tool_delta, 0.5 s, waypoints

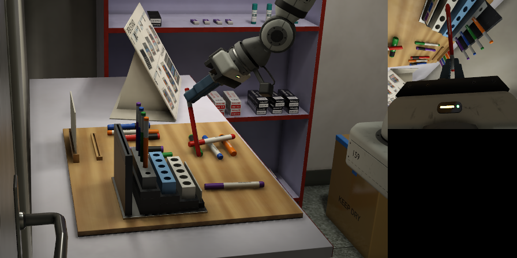R 15 414 1283, -75 66 9, -43 -38 -81, 9. Base. Camera 630, 2 36 93, 100 -4 0

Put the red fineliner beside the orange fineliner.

R516616517466481445491 B500500500
